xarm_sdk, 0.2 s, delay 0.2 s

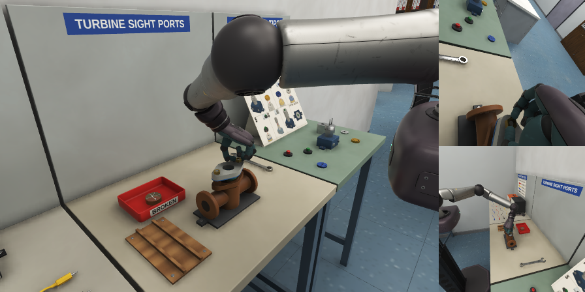R 535 -50 134, 1 0 -100, -68 -73 0, 5, tips 18 32 106, 18 60 108, 7 44 69, -10 40 62, -21 39 55. Base. Camera 121 543 505, 58 -71 -40, -78 -63 -1
arm.set_servo_cartesian([535.4, -50.2, 134.0, -179.7, -0.4, -43.2])
arm.set_gripper_position(42)
arm.move_thumb(18.1, 32.3, 106.3)
arm.move_index(18.5, 59.9, 107.9)
arm.move_middle(6.5, 44.0, 69.0)
arm.move_ring(-9.6, 40.3, 61.7)
arm.move_little(-20.6, 39.3, 55.3)
base.move(0.0, 0.0, 0.0)

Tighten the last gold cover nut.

arm.set_servo_cartesian([537.8, -48.1, 133.3, -180.1, 0.0, -103.3])
arm.set_gripper_position(0)
arm.move_thumb(18.8, 42.1, 101.9)
arm.move_index(20.2, 49.0, 102.5)
arm.move_middle(6.6, 44.0, 64.6)
arm.move_ring(-9.6, 41.2, 57.4)
arm.move_little(-20.8, 39.9, 53.0)
base.move(0.1, 0.0, 0.0)
